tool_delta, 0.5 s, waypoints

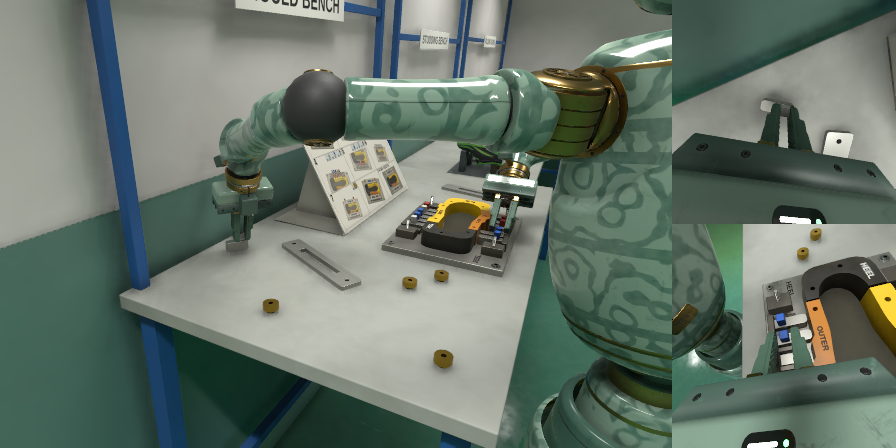R 369 357 918, -36 62 -70, -89 0 46, 20. L -188 372 871, -12 97 23, 88 0 47, 12. Base. Camera 409, 1 37 93, 100 -3 0

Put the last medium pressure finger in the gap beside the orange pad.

R512507459490494509500 L500558427497500511488 B500500500
